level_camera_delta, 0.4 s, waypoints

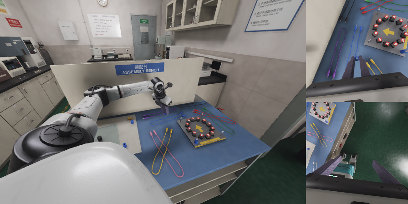R 311 50 -65, 0 100 0, 59 0 -81, 128. L 93 454 592, 28 93 24, 67 -1 -74, 19. Base. Head 54 32. Camera 575, 0 53 85, 100 0 0

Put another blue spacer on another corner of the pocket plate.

R500500500500500500500 L613508507501529499481 B500500500
